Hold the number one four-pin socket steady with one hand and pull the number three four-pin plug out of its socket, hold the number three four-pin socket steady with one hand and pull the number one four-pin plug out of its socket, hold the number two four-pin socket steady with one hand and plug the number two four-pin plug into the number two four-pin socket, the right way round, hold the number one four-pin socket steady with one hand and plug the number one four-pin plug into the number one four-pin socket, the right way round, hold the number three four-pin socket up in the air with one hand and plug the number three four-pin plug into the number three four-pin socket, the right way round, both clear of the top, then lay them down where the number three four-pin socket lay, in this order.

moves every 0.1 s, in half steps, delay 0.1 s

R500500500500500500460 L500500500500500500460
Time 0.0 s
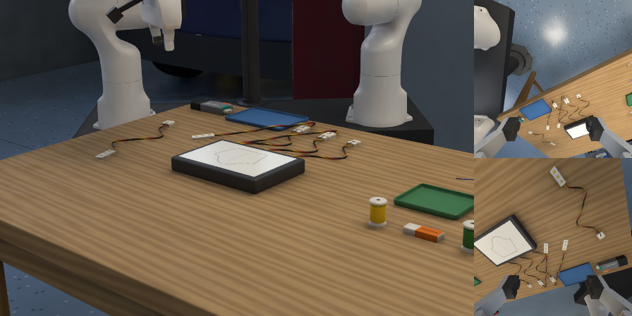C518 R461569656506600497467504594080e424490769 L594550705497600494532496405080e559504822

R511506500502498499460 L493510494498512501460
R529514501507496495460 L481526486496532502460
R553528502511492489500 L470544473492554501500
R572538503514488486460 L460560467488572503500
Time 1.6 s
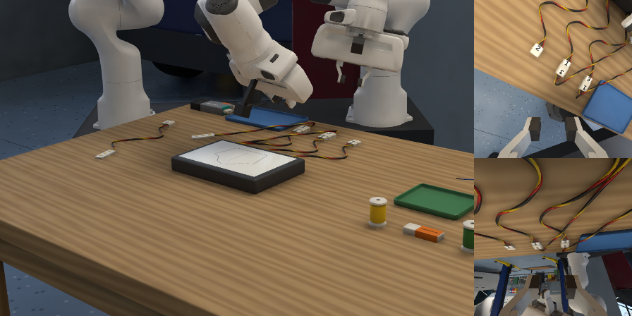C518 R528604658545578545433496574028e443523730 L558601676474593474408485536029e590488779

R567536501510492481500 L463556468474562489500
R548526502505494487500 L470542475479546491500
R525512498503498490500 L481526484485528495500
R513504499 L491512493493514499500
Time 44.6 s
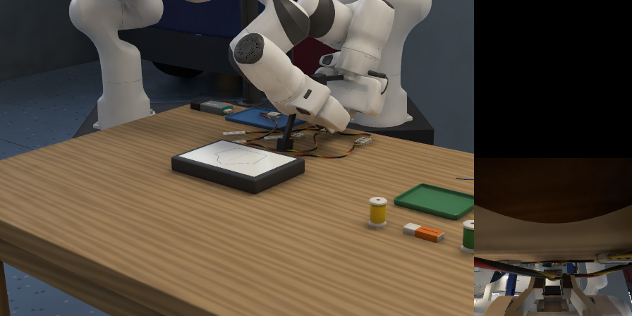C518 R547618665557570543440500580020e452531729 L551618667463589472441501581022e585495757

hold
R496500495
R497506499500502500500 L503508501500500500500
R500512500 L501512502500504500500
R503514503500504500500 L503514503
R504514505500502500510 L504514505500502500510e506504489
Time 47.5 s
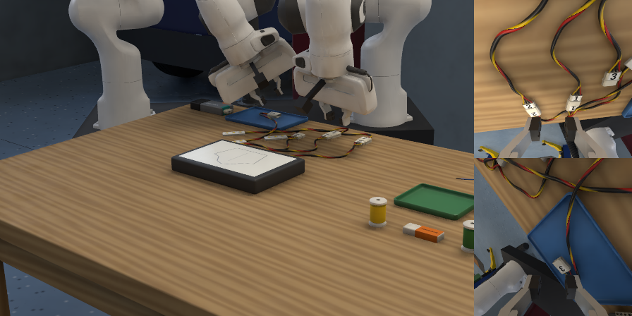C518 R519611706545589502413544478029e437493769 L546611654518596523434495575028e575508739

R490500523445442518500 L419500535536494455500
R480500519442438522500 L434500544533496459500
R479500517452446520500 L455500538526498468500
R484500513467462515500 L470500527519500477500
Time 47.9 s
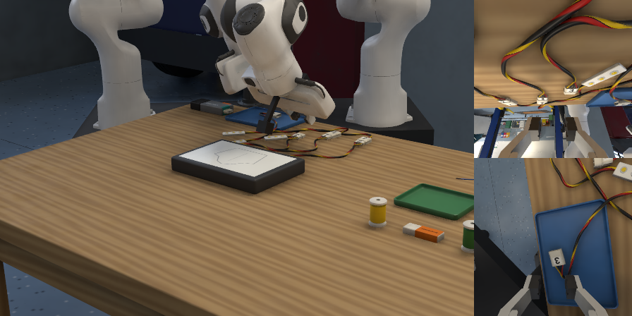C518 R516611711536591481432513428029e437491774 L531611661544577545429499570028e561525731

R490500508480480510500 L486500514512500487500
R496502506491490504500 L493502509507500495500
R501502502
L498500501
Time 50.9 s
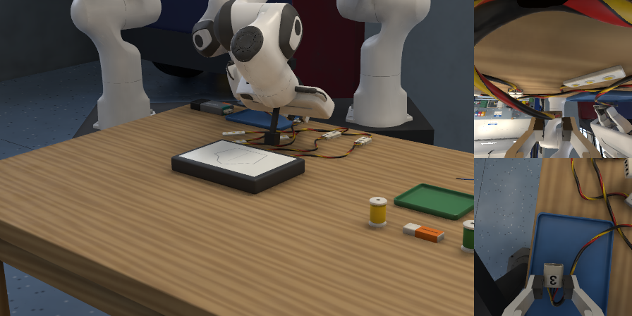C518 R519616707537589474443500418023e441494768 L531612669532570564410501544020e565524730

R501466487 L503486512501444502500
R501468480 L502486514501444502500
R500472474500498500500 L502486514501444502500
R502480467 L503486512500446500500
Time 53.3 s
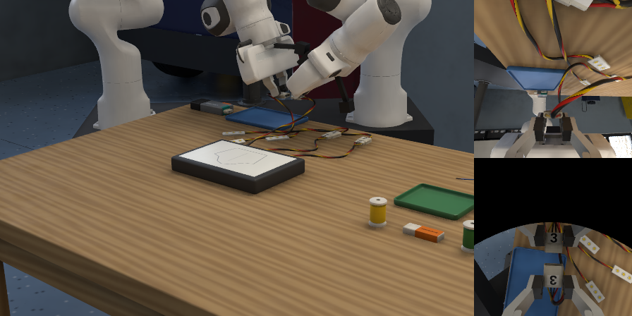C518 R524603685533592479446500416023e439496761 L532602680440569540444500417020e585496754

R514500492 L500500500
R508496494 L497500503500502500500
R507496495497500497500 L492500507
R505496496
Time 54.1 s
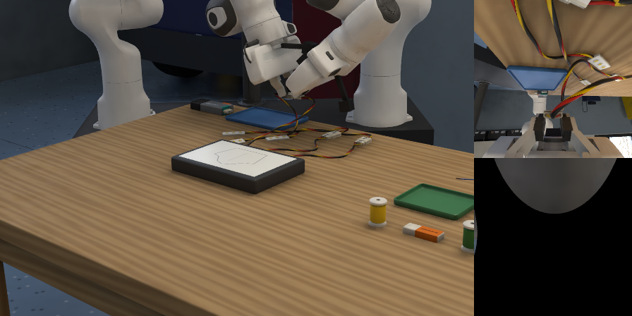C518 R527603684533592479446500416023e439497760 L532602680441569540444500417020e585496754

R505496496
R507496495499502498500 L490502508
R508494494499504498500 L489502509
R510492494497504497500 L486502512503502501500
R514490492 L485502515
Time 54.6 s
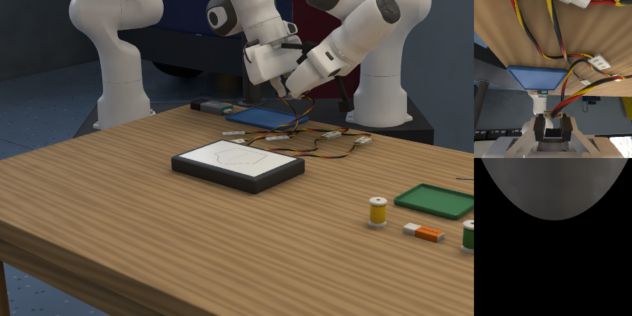C518 R527603684533592478444500417023e440497760 L532602680441570540444500417020e585496754

R515490489 L483502516503504503500
R515492489 L481502516
R515492489 L479504517
R513494490
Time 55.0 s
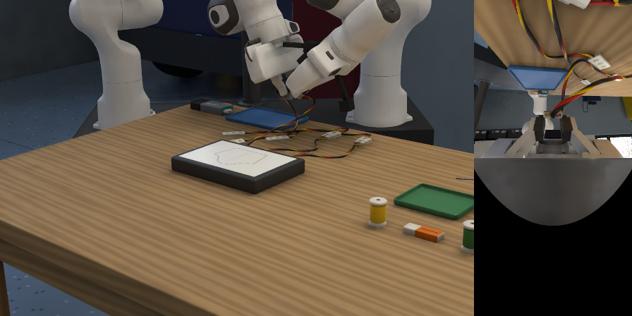C518 R528602683532592478444500417023e440497760 L532602680441569541443500418020e585496754

R510500494 L489504509503500501500
R505506496499500498500 L496502502500500500500
R501508497500500500500 L499502498500498500500
R500510500 L503500497
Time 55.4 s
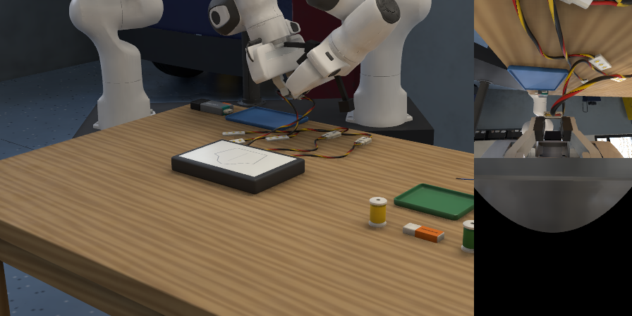C518 R529603683533592478444500417023e440497759 L532602680441570541444500417020e585496754

R498508501 L503500497498498501500
hold
hold
hold
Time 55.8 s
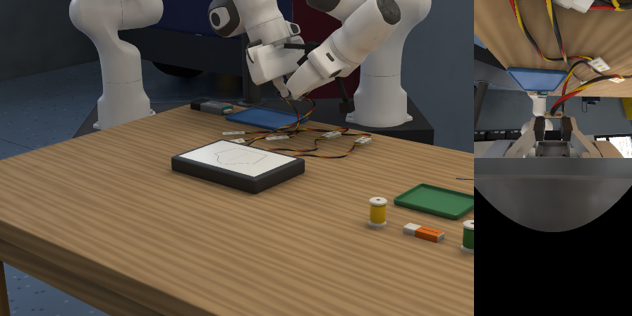C518 R529603683533592477445499417023e440498759 L532603680441570540444500417020e585496754

R498502501501500502510 L502498499
R500500500500500500507 L500500500500500500500
hold
R497500503
R485496511
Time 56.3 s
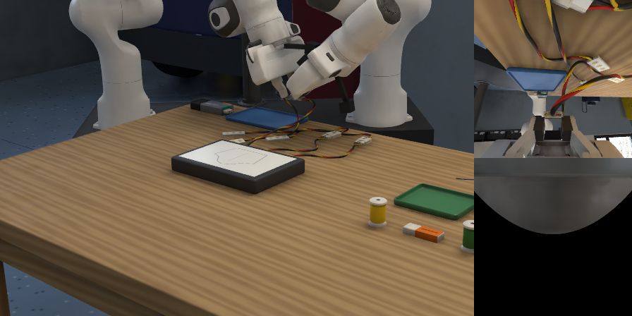C518 R529603683533592477445500417030e440497759 L532603680441570540444500417020e585496754

R468488522 L501500502500502500500
R451474533 L503498501500514500500
R441462546 L504498500500530500500
R438464560498500501500 L503500501500548500500
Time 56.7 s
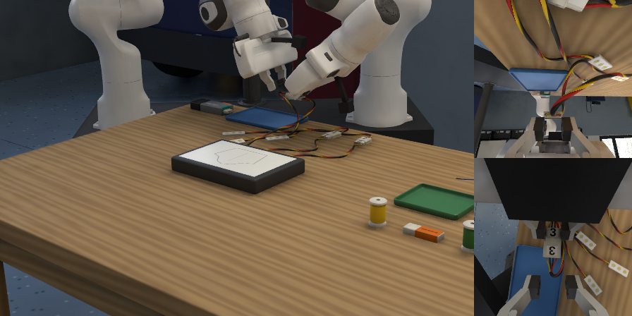C518 R519598690534591477445499417030e435492770 L533602680446570546435500424020e584497752

R441474572496502502500 L502502504502560499500e471530460
R443482577495502504500 L502502506502564499500
R446488574497502503500 L502502506502566499500
R461492559 L503502507502568499500
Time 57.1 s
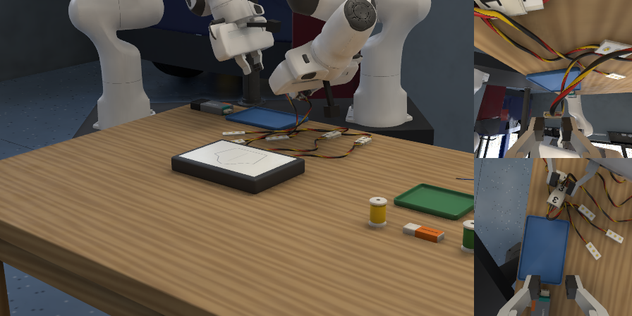C518 R506593706533590473444496418030e429487792 L534602681473570566407500463020e578504744

R474496537499500503500 L500504506502568499500
R488498518499500503500 L500504506500566500500
R497500508 L503504507500566500500
R499500503 L503504507501568497500
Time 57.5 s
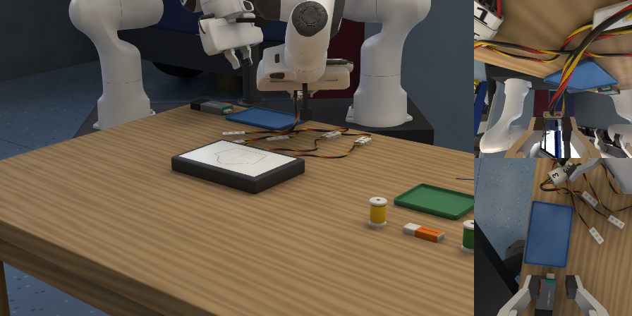C518 R502593711532590472443495418030e426487799 L535603682509570571401499513020e572509739

L500508506501568497500
L496522502499566498500
L493534499500562500500
L493532499500550500500
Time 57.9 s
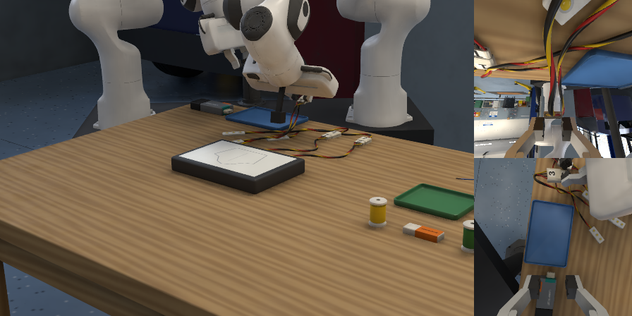C518 R502593711532591472443495418030e426487799 L534607683542569558419499559020e566513739

L496524500497534499500
L497514499498516501500
L498506501500506500500
L500502500500502500500
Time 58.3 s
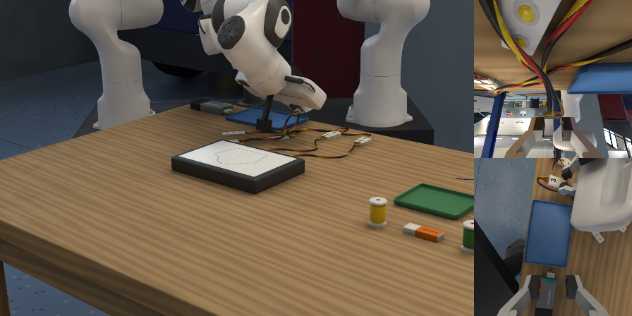C518 R502593711532591472443495418030e426487799 L534611682552569550430500572020e564513740

hold
hold
hold
L501508491500490500500
L501516480500478500500
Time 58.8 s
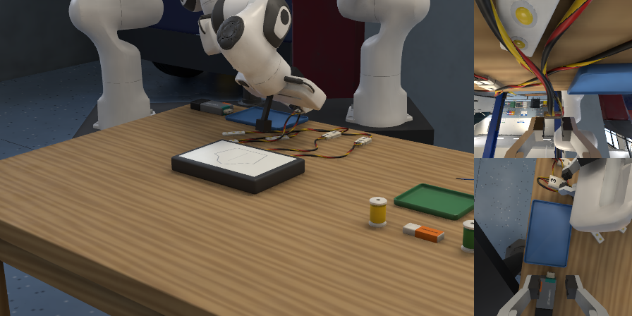C518 R502593711532591472443495418030e426487799 L533611682551569551430500571020e564514739

L503522466500470500500
L500522459500470500500
L498520458500476500500
L498518464500484500500
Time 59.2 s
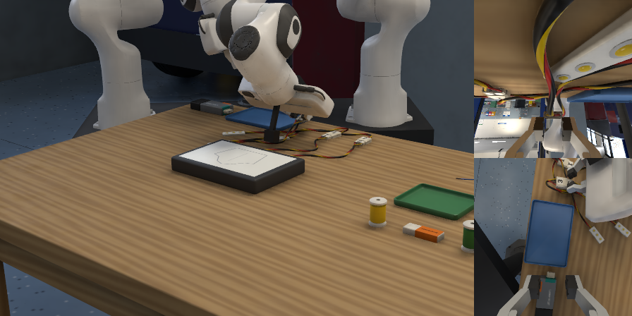C518 R502593711532591472443495418030e426487799 L534616674540569560416501555020e564522732

L498518479
L498520490500498500500
hold
L500504500
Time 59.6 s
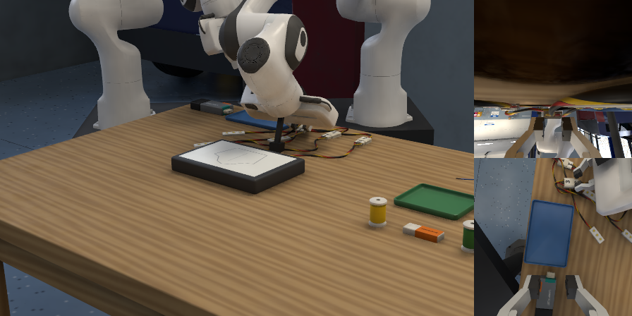C518 R502593711532591472443495418030e426487799 L533619670536569562413500550020e563527729

hold
hold
L500500500500500500511
hold
hold
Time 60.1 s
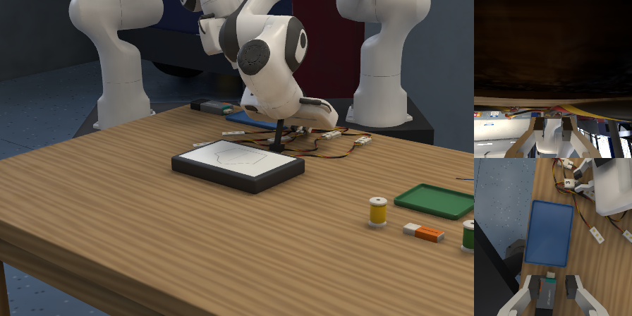C518 R502593711532591472443495418030e426487799 L533619670536569562413500550020e563526729

hold
hold
hold
hold
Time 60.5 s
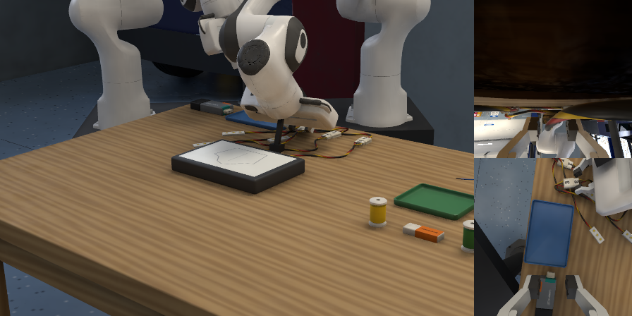C518 R502593711532591472443495418030e426487799 L533620670536569562413500550031e563526729

hold
L500498500
L498482494
L494464490497500503514
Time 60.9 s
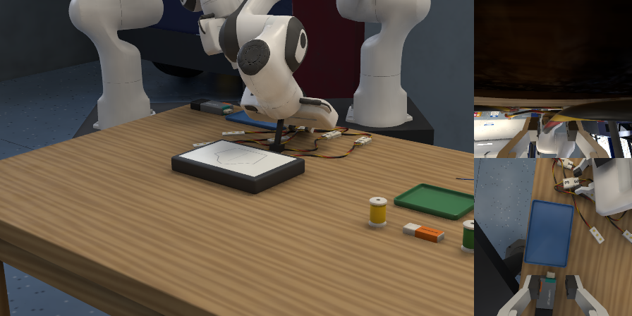C518 R502593711532591472443495418030e426487799 L533619670536569562413500550031e563526729

L491448489485500511500
L490442491469498519500
L486442493450498531500
L485446495437498541500
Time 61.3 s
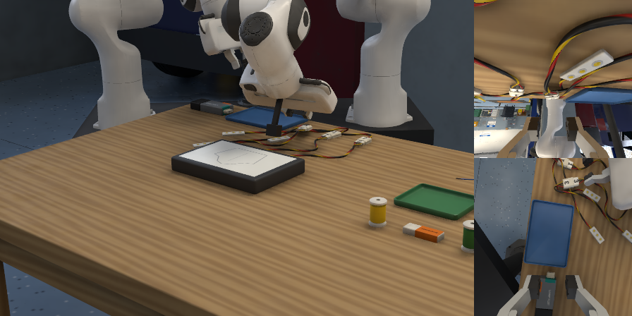C518 R502593711532591473443495418030e426487799 L531608668528582550413499549045e569511739

L487450499432498545500
L489452500428498547500
L489456500428498547500
L492456501434500544500
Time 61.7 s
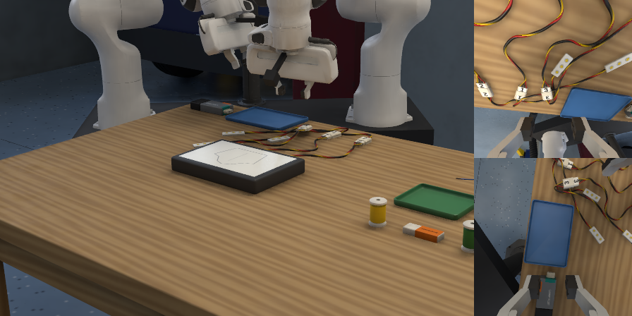C518 R502593711532591473443495418030e426487799 L528597667496600502413496550045e583493763

L494466500448500536500
L497478499462498524500
L499490498481498512500
hold
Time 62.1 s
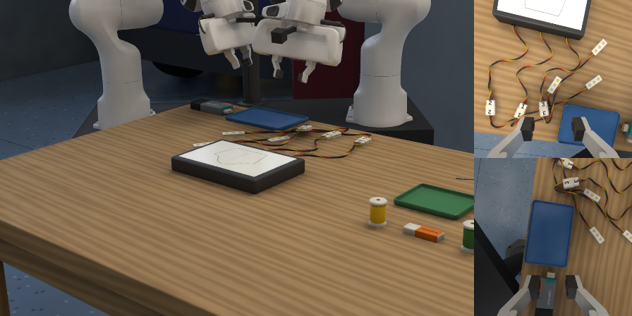C518 R502593711532591473443495418030e426487799 L527590667474591468414494551045e587489772

hold
hold
hold
hold
L503510501514500492486
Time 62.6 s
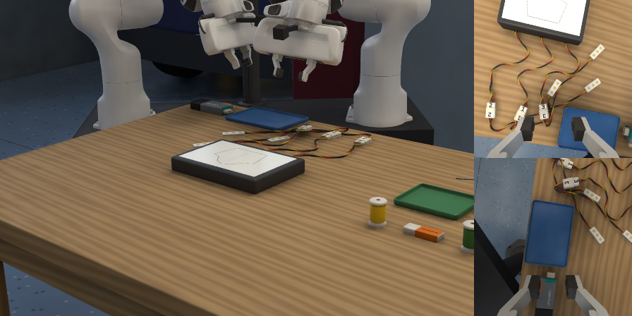C518 R502593711532591472443495418030e426487799 L527590667473591467414493551045e587489771

L505522502532498483500
L511534500549498471500
L513538501561498464500
L515540500567496462500
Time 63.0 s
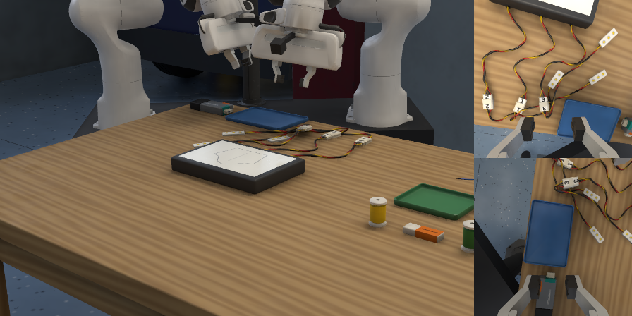C518 R502593711532591472443495418030e426487799 L528596668489599494413493548034e582493762

L514540503568496459500e444562404
L514540503568496459500
L512542504564498461500
L514548507548498470500
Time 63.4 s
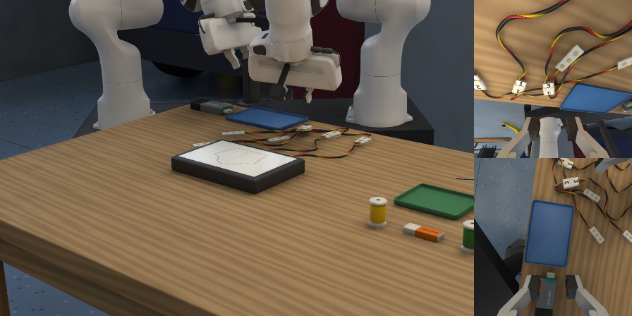C518 R502593711532591472443495418030e426487799 L532604668517589542410497543031e570510740

L511554515531500481500
L506546515516500491500
L504540509
L502530504
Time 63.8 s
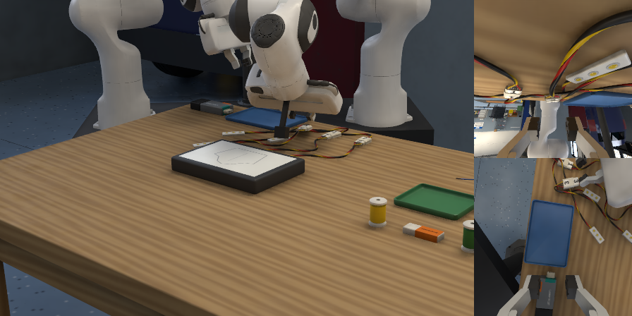C518 R502593711532591472443495418030e426487799 L534615670527576559409500542031e567519733

L501524502500500500469
L500514500
hold
hold
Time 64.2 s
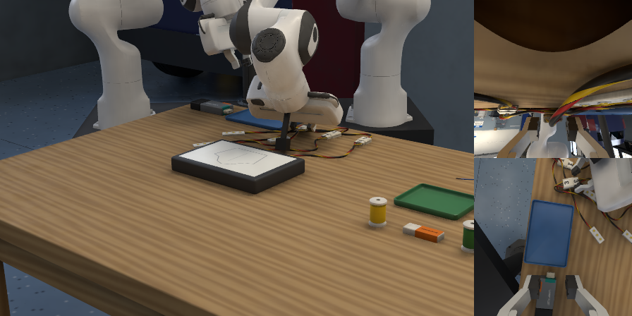C518 R502593711532591472443495418030e426487799 L534619671527576559409500542031e566520732

hold
hold
L500500500
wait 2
L502488510500502500500
L505480524500504500500
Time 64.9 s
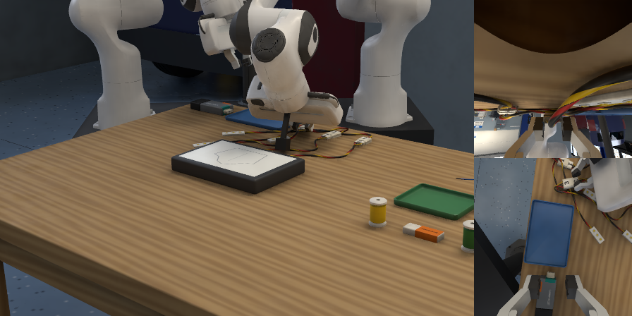C518 R502593711532591472443495418030e426487799 L534619671527576559409500542020e567519733

L509484537500506500500
L511498547500508500500
L509508537500508500500
L505512522
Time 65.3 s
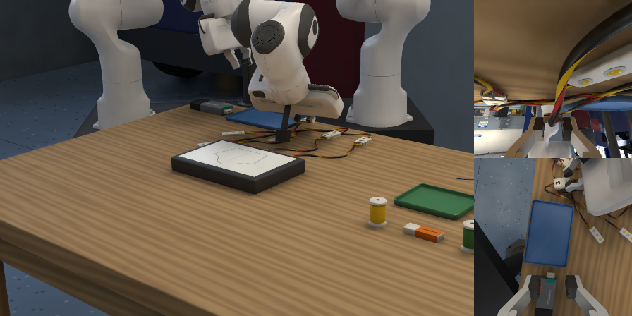C518 R502593711532591472443495418030e426487799 L536617680530576558411500546020e568512738

L504516509
L502516504
L500512500
hold
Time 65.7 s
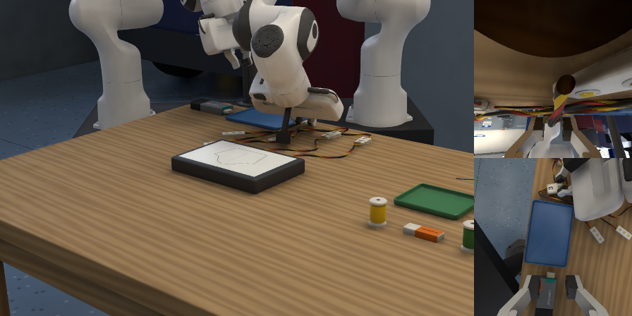C518 R502593711532591472443495418030e426487799 L537620682531576557412500547020e568513738

hold
hold
L500500500500502500511
hold
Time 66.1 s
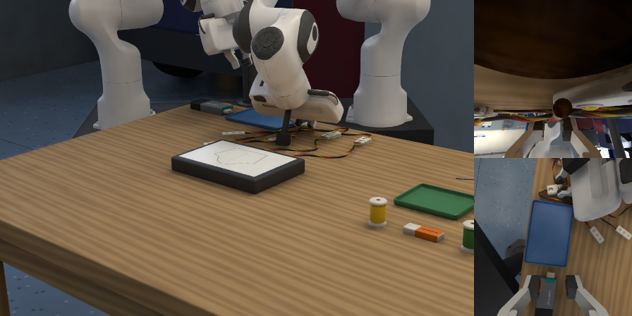C518 R502593711532591472443495418030e426487799 L537620681531576557412500548020e568513738

hold
hold
hold
hold
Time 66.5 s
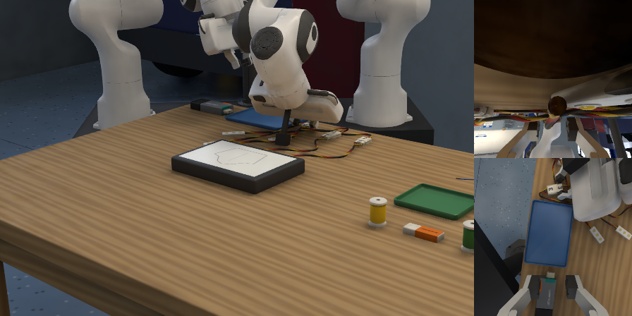C518 R502593711532591472443495418030e426487799 L537620681531576557412500548031e568513738

hold
hold
L499496498
L496482495
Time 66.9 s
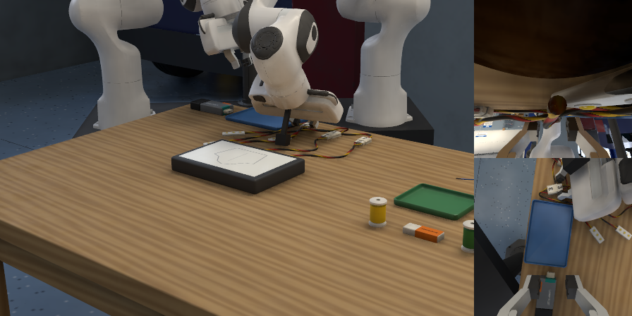C518 R502593711532591472443495418030e426487799 L537620681531576557412500548031e568513738

L496464491498500501514
L500450485485500506500
L508442482471500514500
L518442482451500522500
